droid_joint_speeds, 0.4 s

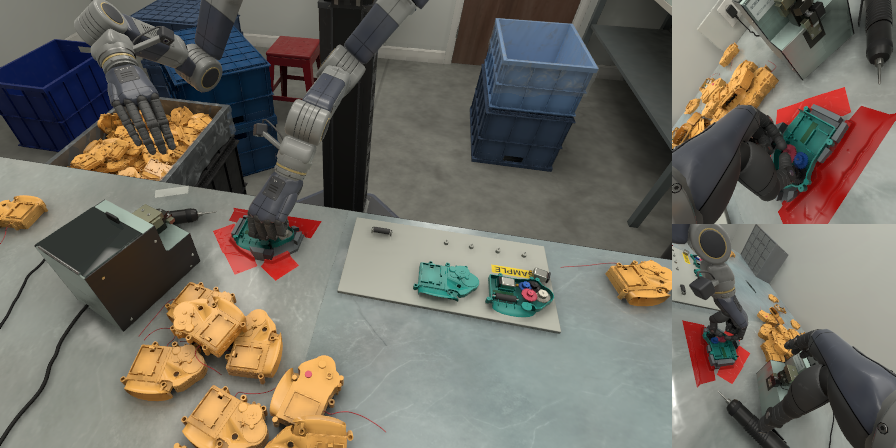R joints 55 34 -37 98 67 -84 -43, 513 -240 193, 24 24 -94, 66 67 34, 96, tips 15 -12 123, 21 106 124, 4 106 125, -13 107 122, -28 104 102. L joints -61 42 63 73 -22 -60 -27, 556 -28 26, -1 1 -100, -91 42 1, 0, tips 18 -35 106, 19 -55 108, 7 -44 68, -10 -41 60, -22 -41 54. Torso joints 566. Base. Camera 1067 217 611, -69 -15 -71, -22 98 0

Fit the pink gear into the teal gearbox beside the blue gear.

[0.00, 0.00, 0.00, 0.00, 0.00, 0.00, 0.00, 0.00, 0.000, 0.000, 0.000, 0.000, 0.000, 0.000, 0.000, 0.000, 0.000, 0.000, 0.000, 0.000, 0.000, 0.000, 0.000, 0.00, 0.00, 0.00, 0.00, 0.00, 0.00, 0.00, 0.93, 0.000, 0.016, 0.003, -0.003, -0.019, 0.000, 0.000, 0.000, 0.006, 0.000, 0.000, 0.004, -0.001, -0.002, 0.003, 0.000, 0.000, 0.000, 0.000]
